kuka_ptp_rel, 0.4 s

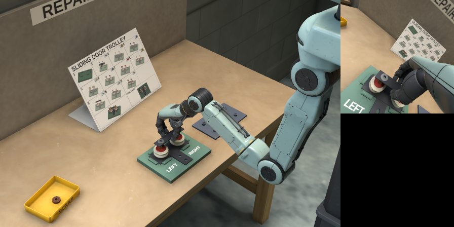R joints -1 4 112 -2 -77 2, 599 22 99, 4 -2 -100, 100 -2 4, 25, tips 19 33 148, 31 77 150, 8 77 149, -14 52 67. Torso joints 778. Base. Camera -394 1164 1390, 51 -60 -62, -75 -66 1

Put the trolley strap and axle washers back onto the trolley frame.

PTP_REL {A1 0.06, A2 -0.50, A3 -1.29, A4 0.02, A5 1.79, A6 0.01}
GRIP(10.4)
